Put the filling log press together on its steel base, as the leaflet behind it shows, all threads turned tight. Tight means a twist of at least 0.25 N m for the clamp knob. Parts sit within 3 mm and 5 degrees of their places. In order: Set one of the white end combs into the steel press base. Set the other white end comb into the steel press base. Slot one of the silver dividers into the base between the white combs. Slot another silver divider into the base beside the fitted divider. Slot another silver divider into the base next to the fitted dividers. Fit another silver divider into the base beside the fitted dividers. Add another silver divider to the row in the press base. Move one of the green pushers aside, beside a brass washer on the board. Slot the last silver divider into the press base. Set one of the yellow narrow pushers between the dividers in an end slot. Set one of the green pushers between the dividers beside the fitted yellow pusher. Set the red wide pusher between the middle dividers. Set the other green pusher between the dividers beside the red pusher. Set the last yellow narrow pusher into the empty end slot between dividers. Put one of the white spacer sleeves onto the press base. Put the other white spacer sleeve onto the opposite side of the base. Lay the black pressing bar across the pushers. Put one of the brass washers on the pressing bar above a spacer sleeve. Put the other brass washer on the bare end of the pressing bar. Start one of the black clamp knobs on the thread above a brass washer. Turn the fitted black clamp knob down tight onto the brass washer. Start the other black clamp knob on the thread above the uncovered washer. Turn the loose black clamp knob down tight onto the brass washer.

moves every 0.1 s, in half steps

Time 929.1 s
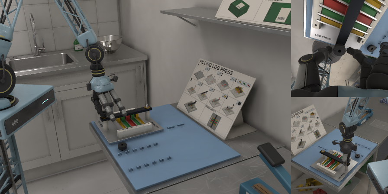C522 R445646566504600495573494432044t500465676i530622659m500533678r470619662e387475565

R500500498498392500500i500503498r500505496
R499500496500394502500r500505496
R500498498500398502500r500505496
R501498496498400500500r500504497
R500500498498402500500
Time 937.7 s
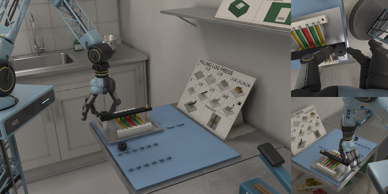C522 R446646565496600500402496482040t500469675i530597675m500533678r470597675e378489593

Rt500494501i500520489r500517491
Ri500520488m500501500r500516490
Ri500515489m500499500r500514490
Rm500499500r500512491
Rt500499500i500505496e509490484
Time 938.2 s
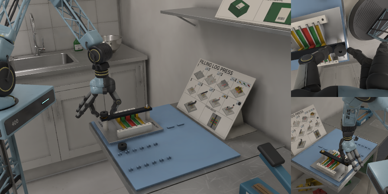C522 R446647565496600500402496482046t500465675i530620661m500534678r470621660e378489593

Ri500505496r500505496e515480468
R500500498e518476461
Re518478463
Ri500502498e516480464
Re516482464
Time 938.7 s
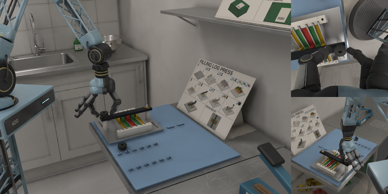C522 R446647565497600500402497482046t500464675i530623659m500534678r470624657e383484584

R500494498e510484469
R500484498e495486479
R500472500500496500500
R500460500500488500500
R502450502500478500500
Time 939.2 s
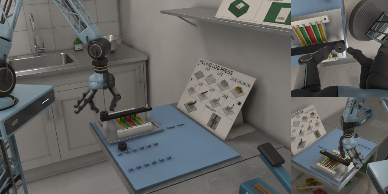C522 R446640565497600500403497476046t500464675i530623659m500534678r470624657e380479577

R504444501500470500500
R507444503500464498500
R509448504500462498500
R512454506500462498500e485474450
R516456507500464500500e493476448
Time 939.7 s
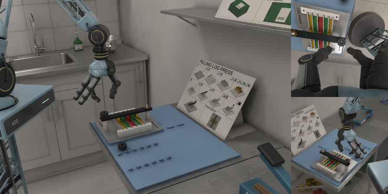C522 R449626567499600499416498445046t500464675i530623659m500534678r470624657e372471565

R520458506500464500500e497482451
R523462509500464498500e498488466
R530466514502464498500
R535472517502462500500
R541478518502466500500e519502492
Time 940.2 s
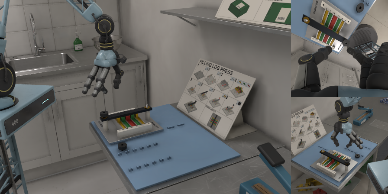C522 R455617569499600500437499422046t500464675i530623659m500534678r470624657e373468556

R539484518502472500500e522504499
R534490515502478500500e520506506
R530496514500484500500e517508511
R523500511500490498500e514508509
R516500507502494498500e508504507
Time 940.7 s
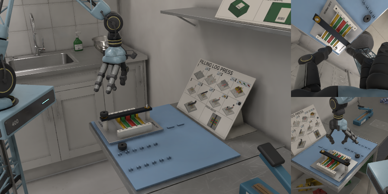C522 R464615574500600500454500411046t500464675i530623659m500534678r470624657e378470558

Re505500503
R502498500500498500500
hold
hold
hold
hold
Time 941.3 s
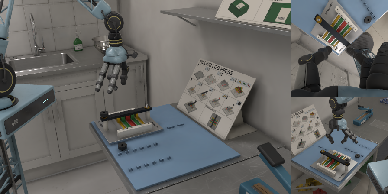C522 R465614574500600500455500411046t500464675i530623659m500534678r470624657e379470558

Re505498487
Re509496477
Re511494475
R500500500e511496477
Re510496479
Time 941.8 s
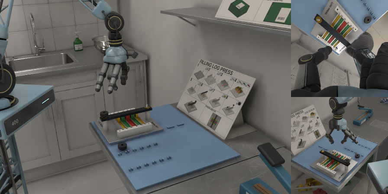C522 R465615574500600500455500411046t500464675i530623659m500534678r470624657e381469554

hold
hold
hold
hold
hold
R501500487500494500500t500499500
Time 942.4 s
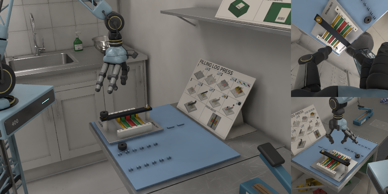C522 R465614574500600500455500411046t500464675i530623659m500534678r470624657e381468552

R500500473500486500500
R501502459500474500500
R503502448500464500500
R505506439500452500500
R506508433500440500500
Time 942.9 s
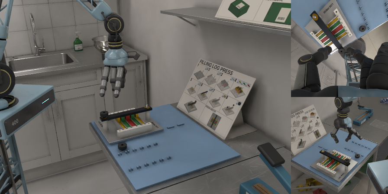C522 R466615563500600500481500402047t500464675i530623659m500534678r470624657e383467546

R504510436498436500500
R503514438498436500500
R502518444498436498500
R503522448500434498500
R502524452498434498500
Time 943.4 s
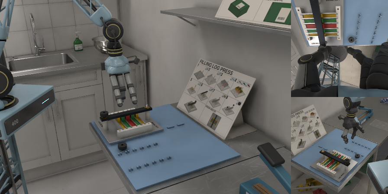C522 R467619547500600500541500409047t500464675i530623659m500534678r470624657e387467539

R502528454498436498500
R503530458498436500500
R503532458500436500500
R502536463500436498500
R500540465500436498500
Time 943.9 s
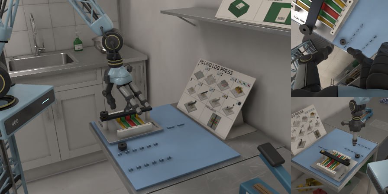C522 R467628536501600500585499448047t500464675i530623659m500534678r470624657e394468534

R502544471500434498500
R502546473500434498500
R501550475500436498500
R499554478500436498500
R500560482500436498500
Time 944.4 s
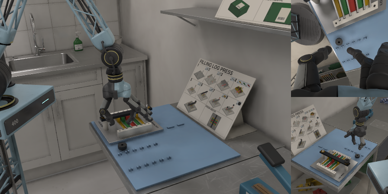C522 R468641529502600501600498506047t500464675i530623659m500534678r470624657e406473527

R501564485500438500500
R500560490500446500500
R501554494502456498500
R499542496502468498500
R499534496500478500500
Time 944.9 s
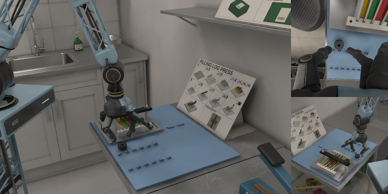C522 R468656526503600502586497550047t500464675i530623659m500534678r470624657e421481520

R500522500500486500500m500501500
R500514498
R500506498500498500500
hold
hold
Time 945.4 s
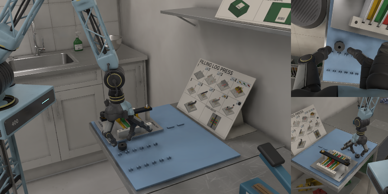C522 R468660526502600502583497556048t500464675i530623659m500535678r470624657e424483519

hold
hold
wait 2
R500508500
R500518500500500498500
R502520500
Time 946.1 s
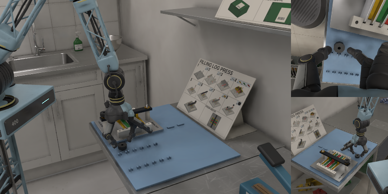C522 R468662526503600502583496556048t500464675i530623659m500535678r470624657e426484519

R500518500
R500514500
R500512500t500501500i500502498m500499500
R500508500t500504500m500495500
R500506498
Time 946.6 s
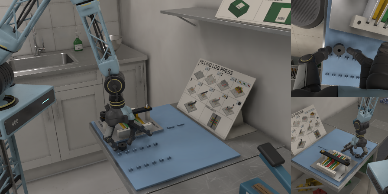C522 R468665526503600502583496556043t500465675i530622659m500532678r470624657e429487520

R500504498t500504500m500495500
R500504500t500504500m500495500
Rt500504500m500495500
Rt500504500m500495500
Rt500501500m500496499
Rt500506498i500499500m500489496r500495504
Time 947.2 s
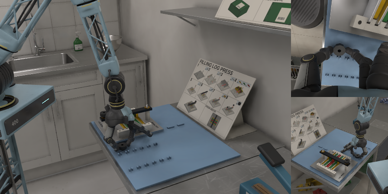C522 R468666526503600502583496556034t500469676i530622660m500527678r470624657e430487520

Rt500511496i500496503m500482493r500493506
Rt500513496i500493506m500481493r500492506
R500496500t500513496i500494504m500481494r500492506
R500488500i500496503r500492506
R500474500500496500500i500496503r500492505
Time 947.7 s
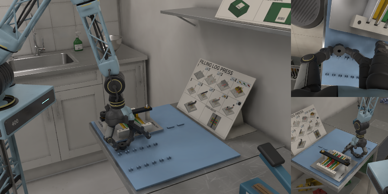C522 R468665526503600502583496556032t500470675i530611668m500525677r470613666e429486520

R500458502500484500500i500494504r500492505
R504446507500470500500i500497502r500492505
R508440519500454500500r500492505e452468488
R512438528500442502500i500499500r500492505e456472487
R516446535500438502500
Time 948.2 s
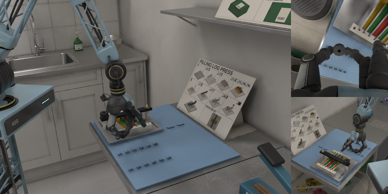C522 R469653529503600503565496576032t500470675i530607671m500525677r470602673e417478517

R519456539500438500500i500498501
R520466543500438500500i500495503r500499500
R518472545500438502500
R520476543500440502500
R520480543502440500500r500498501
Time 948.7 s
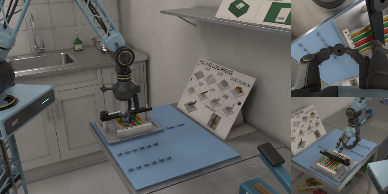C522 R474642540500600503512497599032t500470675i530602674m500525677r470598675e415477514

R520484543502438500500
R518486543500438500500
R520488545500440500500
R520490545502440500500
R520492545502440500500
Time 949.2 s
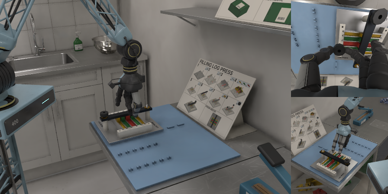C522 R480638553498600503451496587032t500470675i530601674m500525677r470596676e419480511

R520492545500438500500
R519494547500438500500
R521494547502440500500
R521496547502440500500
R521496549500438500500
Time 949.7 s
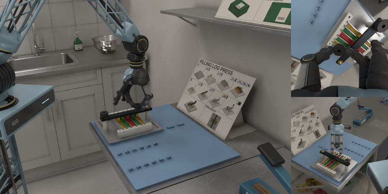C522 R486636565497600502411496546032t500470675i530601674m500525677r470596676e427485510

R522498552500438500500
R525498556500440500500e535528511
R525500558502440500500e538532514
R526500562502440500500
R525504558500448498500
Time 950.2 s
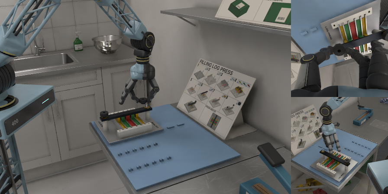C522 R492636580496600500401496490032t500470675i530601674m500525677r470596676e437493512

R522508551500460498500
R514516536500472500500
R508522519502484500500
R504520507
R500512502
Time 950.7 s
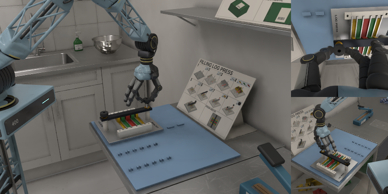C522 R496640589496600499406496467032t500470675i530601674m500525677r470596676e444500515

R500506498500500500500
R500502498
hold
hold
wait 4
R498502500502498498500
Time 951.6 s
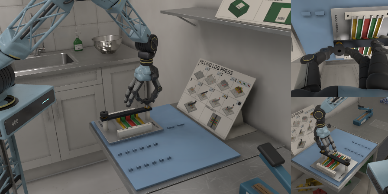C522 R496641588496600499406496467032t500470675i530601674m500525677r470596676e444501515

R498504500
R500506500
R500506500
R500506500
R498504500
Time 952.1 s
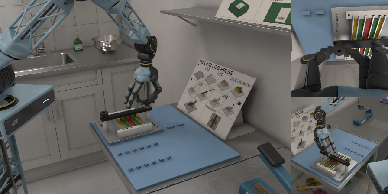C522 R496642589497600500406498466032t500470675i530601674m500525677r470596676e444501515

R500504500
R500506500
R500506500
R500506500
R500504500
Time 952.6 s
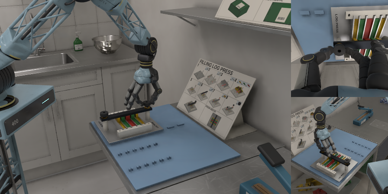C522 R496644589497600500406497466031t500471675i530601674m500526677r470596676e445502516

R500500500
hold
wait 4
R500500500500524500500
R500500500500550500500
R500500500500574498500
